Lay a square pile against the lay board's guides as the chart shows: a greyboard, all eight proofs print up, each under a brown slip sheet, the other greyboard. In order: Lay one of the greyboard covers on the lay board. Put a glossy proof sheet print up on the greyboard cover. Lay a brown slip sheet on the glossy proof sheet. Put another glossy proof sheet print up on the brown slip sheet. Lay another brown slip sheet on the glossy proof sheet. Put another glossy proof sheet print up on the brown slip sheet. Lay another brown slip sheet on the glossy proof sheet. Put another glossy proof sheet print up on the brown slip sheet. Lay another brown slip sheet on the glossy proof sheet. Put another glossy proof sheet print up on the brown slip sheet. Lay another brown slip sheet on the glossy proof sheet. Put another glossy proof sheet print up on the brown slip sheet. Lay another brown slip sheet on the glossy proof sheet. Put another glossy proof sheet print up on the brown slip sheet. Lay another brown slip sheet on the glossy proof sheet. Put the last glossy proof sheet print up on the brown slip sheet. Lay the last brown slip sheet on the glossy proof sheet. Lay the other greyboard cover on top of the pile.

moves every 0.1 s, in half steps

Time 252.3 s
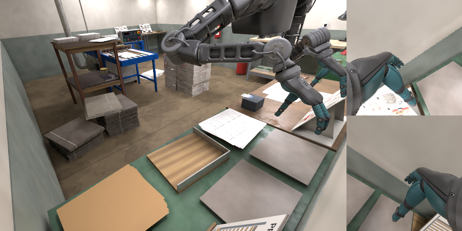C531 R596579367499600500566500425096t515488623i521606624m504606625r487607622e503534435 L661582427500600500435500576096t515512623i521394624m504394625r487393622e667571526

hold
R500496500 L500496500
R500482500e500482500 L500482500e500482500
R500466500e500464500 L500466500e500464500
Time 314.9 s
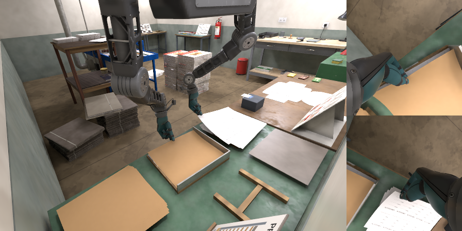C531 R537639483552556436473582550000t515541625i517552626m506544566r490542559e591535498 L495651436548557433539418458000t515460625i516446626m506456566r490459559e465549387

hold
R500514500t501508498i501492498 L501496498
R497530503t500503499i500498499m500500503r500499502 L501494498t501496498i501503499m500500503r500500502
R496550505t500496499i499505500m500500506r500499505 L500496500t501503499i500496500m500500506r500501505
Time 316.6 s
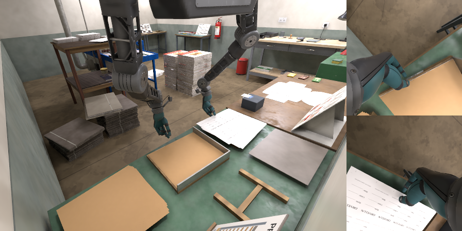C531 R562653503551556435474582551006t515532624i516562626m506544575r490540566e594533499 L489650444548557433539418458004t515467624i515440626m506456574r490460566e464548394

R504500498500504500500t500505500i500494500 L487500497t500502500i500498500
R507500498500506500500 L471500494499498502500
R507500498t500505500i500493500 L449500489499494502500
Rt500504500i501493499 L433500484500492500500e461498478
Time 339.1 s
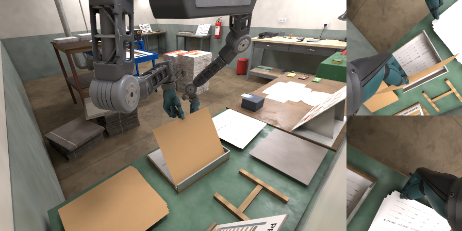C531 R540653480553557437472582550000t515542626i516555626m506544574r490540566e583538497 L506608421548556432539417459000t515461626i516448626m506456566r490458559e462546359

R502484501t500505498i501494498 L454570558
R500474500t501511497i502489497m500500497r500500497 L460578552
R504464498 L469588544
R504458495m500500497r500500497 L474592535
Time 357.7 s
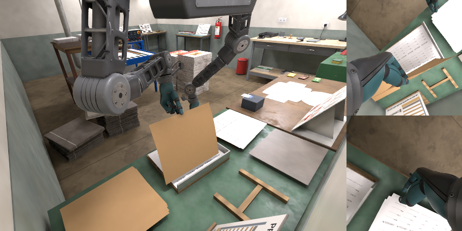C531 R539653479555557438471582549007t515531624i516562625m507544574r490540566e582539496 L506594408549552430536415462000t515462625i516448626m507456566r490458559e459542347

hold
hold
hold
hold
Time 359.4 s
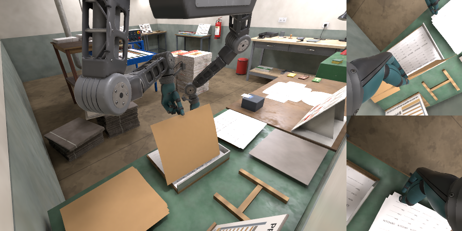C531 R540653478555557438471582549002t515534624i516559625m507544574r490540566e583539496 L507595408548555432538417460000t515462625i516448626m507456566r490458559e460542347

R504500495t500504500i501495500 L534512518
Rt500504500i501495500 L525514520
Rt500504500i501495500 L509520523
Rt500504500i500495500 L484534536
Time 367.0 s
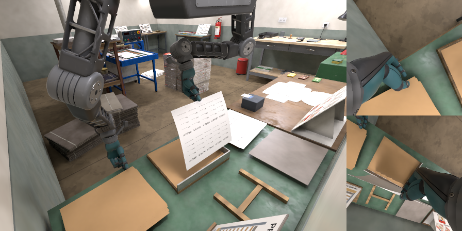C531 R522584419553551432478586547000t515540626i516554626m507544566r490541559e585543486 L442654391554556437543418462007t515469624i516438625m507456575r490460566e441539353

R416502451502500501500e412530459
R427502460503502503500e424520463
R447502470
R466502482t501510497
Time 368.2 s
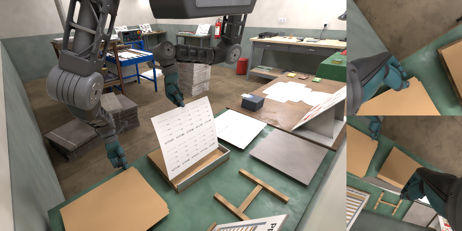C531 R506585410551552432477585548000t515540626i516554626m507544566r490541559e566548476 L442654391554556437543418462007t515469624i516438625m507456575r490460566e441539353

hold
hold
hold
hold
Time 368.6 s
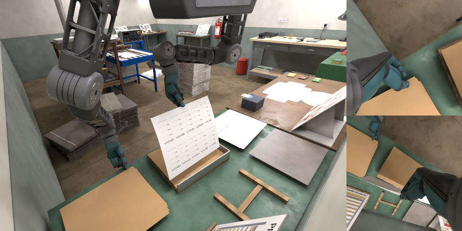C531 R506585410551552432477585548000t515540626i516554626m507544566r490541559e566548476 L442654391554556437543418462007t515469624i516438625m507456575r490460566e441539353

hold
hold
hold
hold
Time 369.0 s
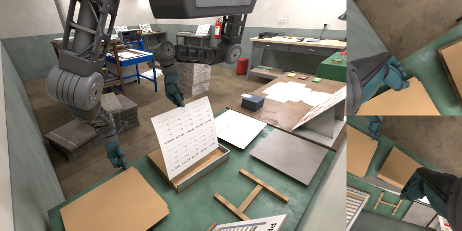C531 R506585410551552432477585548000t515540626i516554626m507544566r490541559e566548476 L442654391554556437543418462007t515469624i516438625m507456575r490460566e441539353

hold
R503516500503498503500 L505500494t500496500i500505500
R504532501505500504500 L510500490
R512544505505500504500 L508500491t500496500i500505500
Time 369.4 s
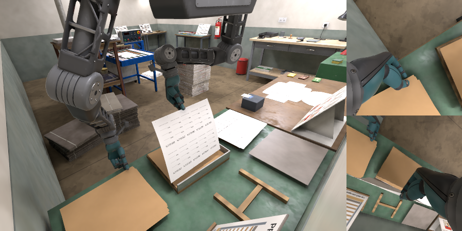C531 R507589410551555433476583550000t515540626i516554626m507544566r490541559e567548477 L443654389554556437543418462001t515465624i516442626m507456575r490460566e441539352

R521546509505500504500 Lt500496500i500505500
R527534514 L500500500i501505500
R530520520 Lt500496500i501505499
R522514521 Lt500496500i501506499
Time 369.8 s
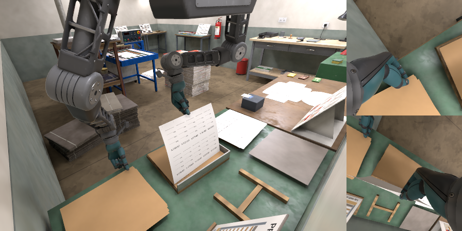C531 R513596414550556434474582551000t515540626i516554626m507544566r490541559e573547479 L443654389554557437543418462000t515462624i517447626m507456575r490460566e441539352

R511520522 Lt500496500
R483534533 L500498500t500495500i501505499
R458550548 L499494502t500493499i501505498
R444558558 L497484500t500493499i500502499
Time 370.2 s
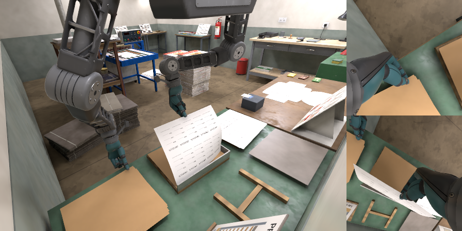C531 R508605422550556434475582551000t515540626i516554626m507544566r490541559e572546482 L443653389554557437543418462000t515461625i517447626m507456575r490460566e441538352

R446564559e458498517 L498472499t501493498i501507498m500500499r500500499
R453572554 L503462497t500493497i501509497m500500497r500500497
R458580548 L503458497t501493497
R468590539 L504460493m500500497r500500497
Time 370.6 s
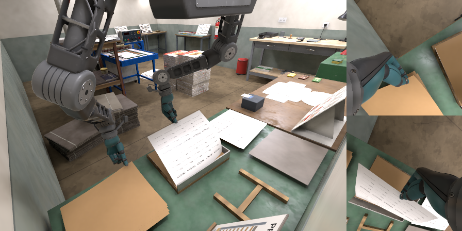C531 R498621433551556434475583551000t515540626i516554626m507544566r490541559e563546484 L443645388554557437543418462000t515460625i517448626m507456572r490460563e439535346

R475594531 L501462498m500500497r500500497
R480592525 L496474505m500500497
R486586517 L491488511m500500497r500499498
R494574511 L490496512m500500497
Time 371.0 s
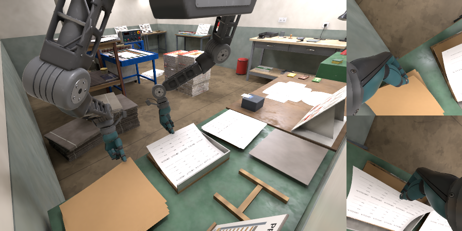C531 R494640438551555434475583550000t515540626i516554626m507544566r490541559e554546479 L442640390554557437543418462000t515460625i517448626m507456568r490459560e437533343

R499558504 L493498512r500499499
R504544501 L496500507
R506532499
R504518498
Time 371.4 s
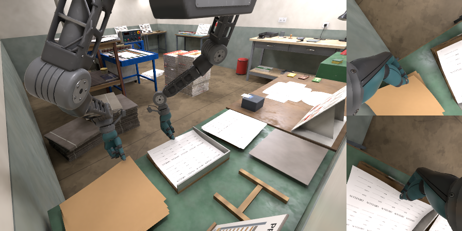C531 R495649438550556434475582551000t515540626i516554626m507544566r490541559e549546474 L441640391554556437543418463000t515460625i517448626m507456566r490458559e437534345

hold
hold
hold
hold
R501498498t501509497i502491497 L499512502t501493498i501506498
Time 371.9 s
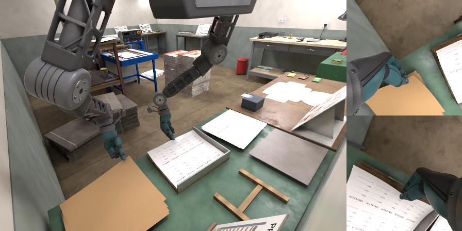C531 R495649438550556434474582551000t515540626i516554626m507544566r490541559e548546474 L441640391554556437543418462000t515460625i517448626m507456566r490458559e437534345

R501496498t501503498i501496498m500500503r500499502 L497530503t501499499i500500499m500500503r500501502
R500496500t500496499i500503499m499500506r500499505 L495552503t500505499i499493500m500500506r500501505
R499498502t500493499i499506499m499500507r500499506 L489564501t501507500i499491500m500500506r500501506
R494498508t500493500i499507500 L468550482t501507500i499491500m500500505
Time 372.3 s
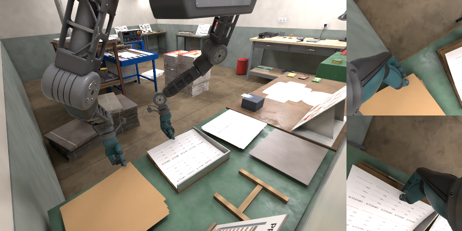C531 R495648438550556434475582551000t515536624i516558625m506544573r490540565e549546474 L439652391554556437542417463002t515465624i516441625m507456573r490460565e439538352

R490498512i499505500m500500502r500500502 L445528460i499495500r500500502
R483500517502500501500t500499500 L429512439t500501500i500499500
R482500522 L428504433502498501500
R481500526 L435500434
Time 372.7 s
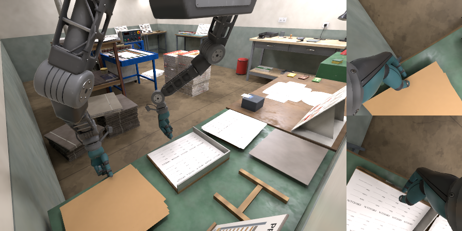C531 R492648443550557435474582551004t515533624i516560625m506544574r490540566e546546475 L425654378554557438543418463005t515468624i516439625m507456574r490460566e436536351

R481498523 L447500441500496500500
R487500515 L464500455
R495500509 L477500471500498500500
R499500504 L489500485
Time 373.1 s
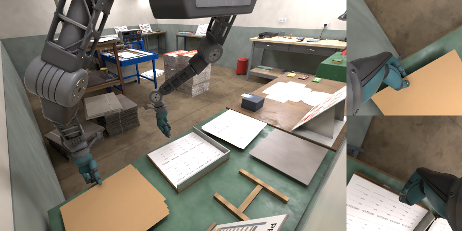C531 R489648446550557435474582551004t515533624i516560625m506544574r490540566e543545476 L418654369555556439544418464005t515468624i516439625m507456574r490460566e434534349

R497500503
Re493496505 L500500500
R500500500
hold
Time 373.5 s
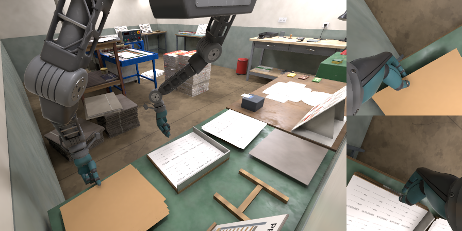C531 R489648446550557435474582552004t515533624i516560625m506544574r490540566e543544476 L418654369555556439544418464005t515468624i516439625m507456574r490460566e434534349

hold
hold
hold
R510500510t500498500i500502500 L502500501500498500500t500495500i500504500
R523500522 L503500503
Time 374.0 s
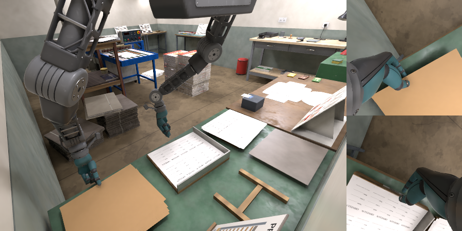C531 R489648446550557435474582552004t515533624i516561625m506544574r490540566e544544477 L418654369556556439544418464004t515467624i516440625m507456574r490460566e434534349

R542500540500498500500 Lt500495500i501505500
R558500553498496499500 Lt500495500i501505500
R570500566498494499500 Li501505500
R579502571500494500500 L499498502t499495500i500505500
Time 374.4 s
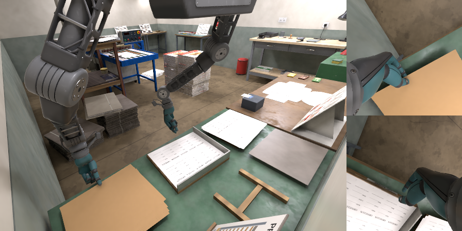C531 R501648457552557436473582551006t515532624i516562625m506544574r490540566e555545484 L418654370556556439544418464000t515462625i516445626m507456574r490460566e434534349

R585510570500492500500e566490546 L500486500t500493500i501506499
R587518567500490500500e556488539 L501470498t500492499i501507498
R590520561e558486530 L502450494t500491499i501507498e482466456
R595518552e562484525 L505434491t500493497i501508498m500500499
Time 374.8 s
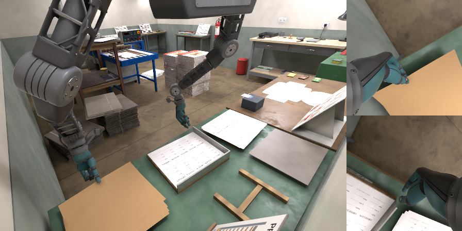C531 R520651472555557439470582549006t515532624i516562625m506544574r490540566e569542493 L418648370556557439544418464000t515460626i516445626m507456574r490460566e432530343

R593512535500498500500 L511416486t501490496i502512496m500500497r500500497
R586506519 L517402480t501489496
R564504504 L525396469497500497500m500500497r500500497
R541502500 L532400461494500495500m500500497r500500497
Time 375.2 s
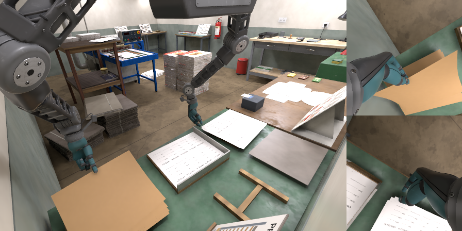C531 R538653477556557440470582549006t515532624i516562625m506544574r490540566e581539496 L422628366555556439544418464000t516462626i517448626m507456571r490460563e426514329

R520500501 L537406455494498492500m500500497
R509500502 L545414449494498492500m500500497r500499498
L554422444492500494500m500500497r500499498
L561430444492500494500
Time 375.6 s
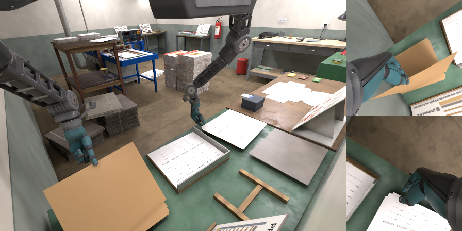C531 R541653478556557440470582549006t515532624i516562625m506544574r490540566e583538496 L432608355558551437541415468000t516462626i517448626m507456567r490459560e417490323

L567436459495500493500
L570438478497502495500
L579444508498506499500
R500500500 L587452536498508499500
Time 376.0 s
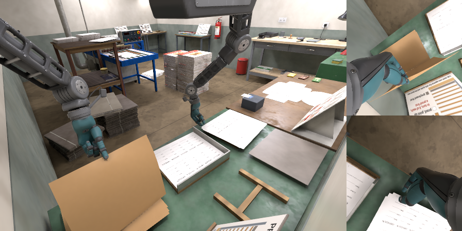C531 R540653478556557440470582549006t515532624i516562625m506544574r490540566e583538496 L447595351557549434538413469000t516462626i517448626m507456566r490459559e405473331

L589470555498508499500e545562454
L586484566500508500500e571600445
L585494573500506500500e588624453
L584498574500506500500
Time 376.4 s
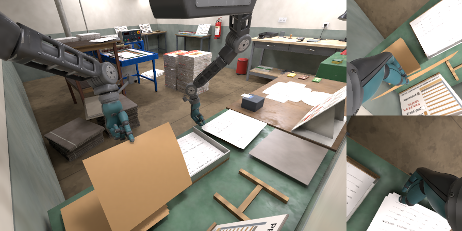C531 R541653478556557440470582549006t515532624i516562625m506544574r490540566e583538496 L466590364554548431536413467000t515461626i517449625m507456566r490459559e419492321

L584502574
L581502577502504501500
L580502579502504501500
L579502580502504501500
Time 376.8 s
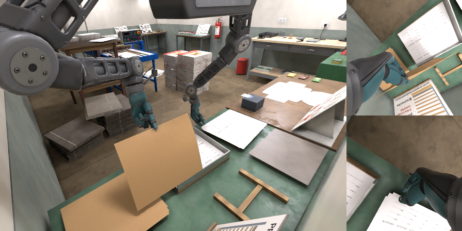C531 R541653478556557440470582549006t515532624i516562625m506544574r490540566e583538496 L486591384551550430536413465000t515461626i517449625m507456566r490459559e442524328

L576504581503504500500
L573506581503502500500
L566508577503502503500
L555508571
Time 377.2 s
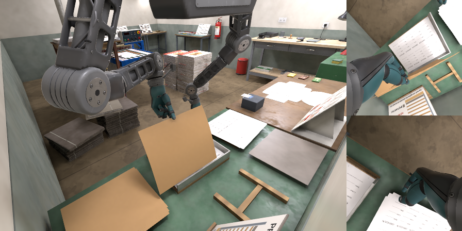C531 R541653478556557440470582549006t515532624i516562625m506544574r490540566e583538496 L499592399550551430536414463000t515461626i517449625m507456566r490459559e452536339

L539506553502500501500
L525504536
L513502516
hold
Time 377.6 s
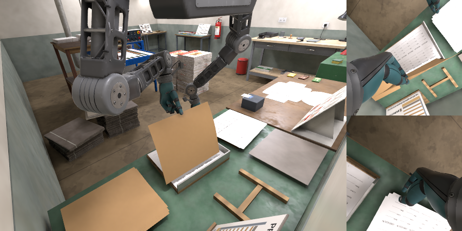C531 R541653478556557440470582549006t515532624i516562625m506544574r490540566e583538496 L505593408549552430536415462000t515461626i517449625m507456566r490459559e458542347

L500500500
hold
hold
hold
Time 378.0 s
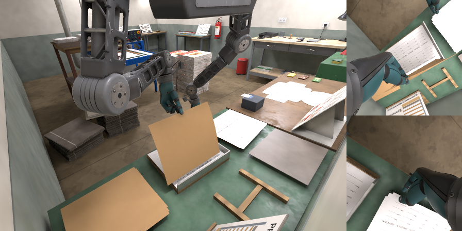C531 R541653478556557440470582549006t515532624i516562625m506544574r490540566e583538496 L505593408549552430536415462000t515461626i517449625m507456566r490459559e458542347

hold
hold
hold
hold
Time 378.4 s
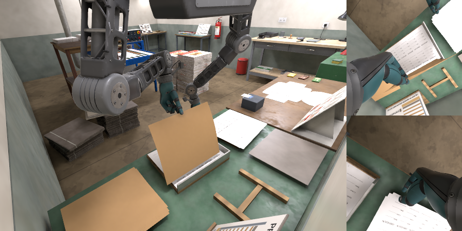C531 R541653478556557440470582549006t515532624i516562625m506544574r490540566e583538496 L505593408549552430536415462000t515461626i517449625m507456566r490459559e458542347

hold
hold
hold
hold
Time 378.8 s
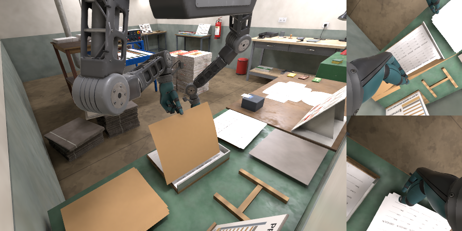C531 R541653478556557440470582549006t515532624i516562625m506544574r490540566e583538496 L505593408549552430536415462000t515461626i517449625m507456566r490459559e458542347

hold
hold
hold
hold
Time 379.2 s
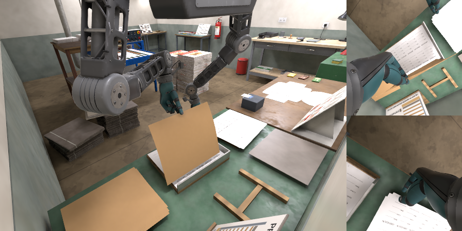C531 R541653478556557440470582549006t515532624i516562625m506544574r490540566e583538496 L505593408549552430536415462000t515461626i517449625m507456566r490459559e458542347

hold
R504500493t500506500i500497501 L510508503505500504500
R509500486 L519516508508500506500
R509500489t500505500i500495500 L530516511507500504500
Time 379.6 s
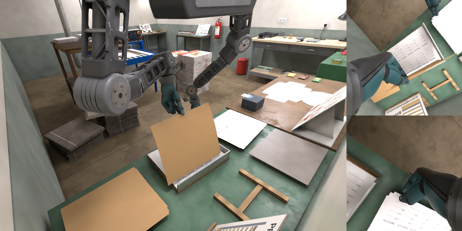C531 R541653476556557440470582549001t515536625i516560626m506544574r490540566e584538496 L507595408548555432538417460000t515461626i517449625m507456566r490459559e459542347

Rt500505500i501493500 L532512518
Rt500505500i501494500 L528514520
Rt500505500i501494499 L516520521
Rt500504499i501494498 L488534534
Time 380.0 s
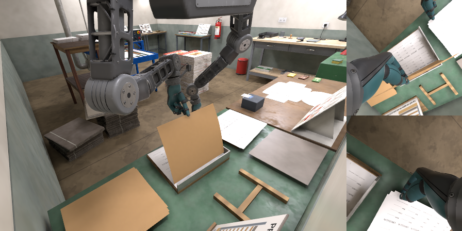C531 R542653476556557440470582549000t515540625i516555626m506544574r490540566e584538496 L513598412548556433539418458000t515461626i517449626m507456566r490459559e463544351

Rt500507497i501491497m500500497r500500498 L461548551
R499498502r500500497 L448556560
R499492502m500500497r500500497 L449562562
R500482500m500500497r500500497 L454570558
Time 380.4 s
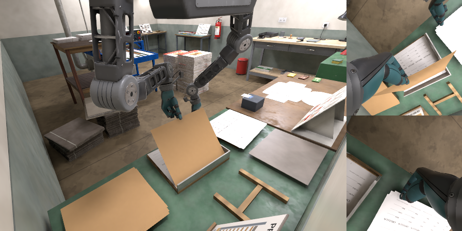C531 R542652476556557440470582549000t516539625i516553626m506544571r490540563e585538496 L503610424548556432539418459000t515461626i517449626m507456566r490459559e461547362

R500474500m500500497r500500497 L458580554
R504464498m500500497 L467588543
R504458495r500501498 L474592535
R505458497m500500498 L483592527
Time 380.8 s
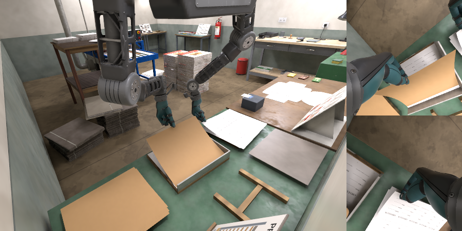C531 R542645475556557440470582549000t516539624i516553626m506544567r490541560e590535499 L496629434547556432538417459000t515461626i517449626m507456566r490459559e461549374

R501464498r500501499 L488588518
R496476505 L494574511
R491488508498500499500 L499558504
R488496511 L502544501502498501500
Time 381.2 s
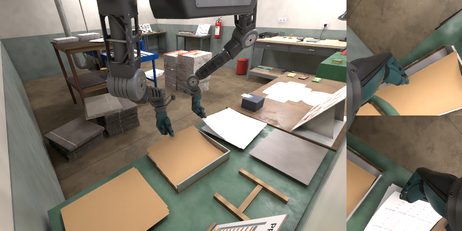C531 R542639476556557440470582549000t516539624i516553626m506544566r490542559e592533500 L494646436547556432538417459000t515461626i517449626m507456566r490459559e464549384

R490498510 L503532500
R495500506 L504518498
hold
hold
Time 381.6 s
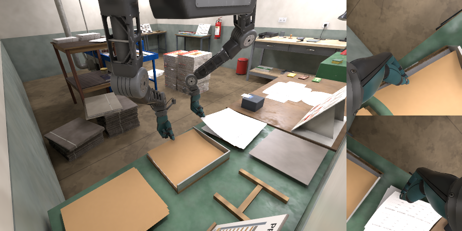C531 R540639478556557439470582549000t516539624i516553626m506544566r490542559e591533501 L495650436548556433539418459000t515461626i517449626m507456566r490459559e465549386

L500500500
R500500500
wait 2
R499508502t500505498i501495498m500500501r500500501 L500498500t500490497i500506498m500500501r500500501
R497522503t500500499i500501499m500500504r500499504 L500496500t500497498i499499499m500500504r500501504
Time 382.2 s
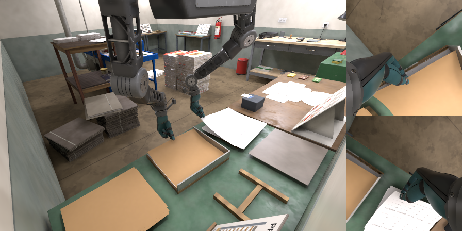C531 R540640478556556439470582549000t516539624i516553626m506544566r490542559e590534501 L495650436548557433539418458000t515461626i517449626m507456566r490459559e465549386

R496544505t499494500i499507500m500500506r500499506 L499494502t500504499i499493500m500500506r500501506
R496564507t500493500i499508500m500500502r500499505 L497496503t500505499i498488501m499500506r500501506
R515558523i499508500m500500502r500500503 L495498506t500505499i499490499r500500503
R540536543t500497500i499504500m500500502 L492500509t500503499i499496499m500500502
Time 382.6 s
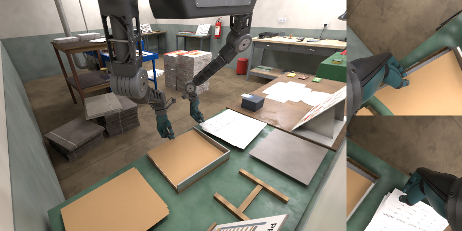C531 R540651480556556439470582548004t515533624i516560625m506544571r490540565e584538497 L494649437548557433539418459003t515466625i515439626m506456573r490460566e465549386

R567514560i500501500r500500501e525480520 L490500518
R577504564502502501500m500500502 L487500525i500501500
R577500558502504501500 L483498527
R570500547500504500500 L485498524
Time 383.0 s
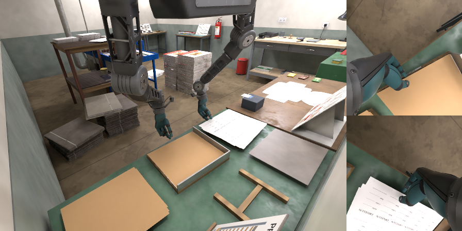C531 R556653493555557439470582549005t515532624i516561625m506544574r490540566e591533501 L491649441548557433539418458004t515467624i516440625m506456574r490460566e464548391

R554502535500504500500 L487500515
R536500522 L494500511
R520500511500502500500 L495500506
hold
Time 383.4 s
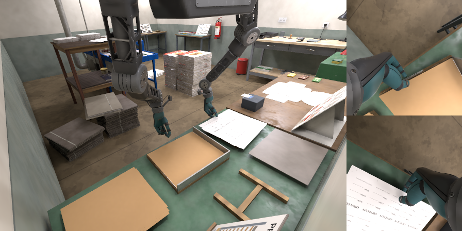C531 R564653498554557438472582550005t515532624i516561625m506544574r490540566e595531502 L489649444548557433539418459004t515467624i516440625m506456574r490460566e464548393

R502500501
hold
hold
hold
L502504494510504503500i500499500
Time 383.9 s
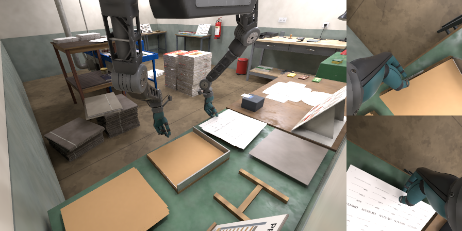C531 R565653499554557438472582550005t515532624i516561625m506544574r490540566e595531502 L489649444548557433539418458004t515467624i516440625m506456574r490460566e464548394

L507508488522506508500
L511510480525506510500e491506441
L514510480525504510500e492504444
R499500502 L515506479519504508500
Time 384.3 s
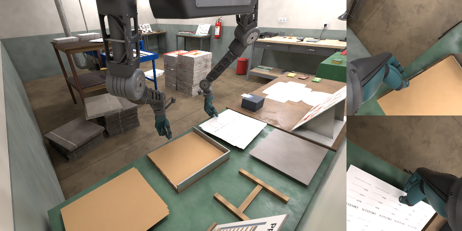C531 R565653499554557438472582550005t515532624i516561625m506544574r490540566e595531502 L491651441540572443543431442004t515467624i516439625m506456574r490460566e462549380

L519504474513502506500
L515504479
L512502482503500500500
hold
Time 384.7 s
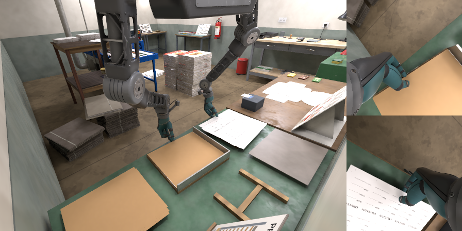C531 R565653499554557438472582550005t515532624i516561625m506544574r490540566e595531502 L494652437538575446543434439004t515467624i516439625m506456574r490460566e463549376

L500500497
L491498511
L485496521497500500500
L480492530487498494500
